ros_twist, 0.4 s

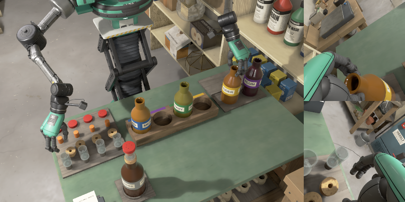R 551 -493 83, -1 -1 -100, 66 -75 0, 48, tips 15 15 124, 24 79 125, 6 78 125, -10 40 66, -22 39 60. L 580 289 185, 0 -1 -100, -99 -15 0, 29, tips 15 -24 124, 24 -69 126, 6 -69 125, -10 -40 59, -21 -40 54. Base. Camera 1367 -437 1043, -65 27 -71, 41 91 -3

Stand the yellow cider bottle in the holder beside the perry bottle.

right_twist: {linear: {x: 0.000, y: 0.000, z: 0.000}, angular: {x: 0.00, y: 0.00, z: 0.00}}
right_gripper: {position: 0.049}
right_thumb: {thumb_x: 0.000, thumb_y: 0.000, thumb_z: 0.000}
right_index: {index_x: 0.000, index_y: 0.000, index_z: 0.000}
right_middle: {middle_x: 0.000, middle_y: 0.000, middle_z: 0.000}
right_ring: {ring_x: 0.000, ring_y: 0.000, ring_z: 0.000}
right_little: {little_x: 0.000, little_y: 0.000, little_z: 0.000}
left_twist: {linear: {x: -0.001, y: -0.001, z: 0.006}, angular: {x: 0.00, y: 0.00, z: 0.00}}
left_gripper: {position: 0.015}
left_thumb: {thumb_x: 0.000, thumb_y: 0.000, thumb_z: 0.000}
left_index: {index_x: 0.000, index_y: 0.000, index_z: 0.000}
left_middle: {middle_x: 0.001, middle_y: -0.002, middle_z: 0.002}
left_ring: {ring_x: 0.002, ring_y: -0.002, ring_z: -0.004}
left_little: {little_x: -0.001, little_y: -0.002, little_z: -0.003}
cmd_vel: {linear: {x: 0.000, y: 0.000}, angular: {z: 0.000}}
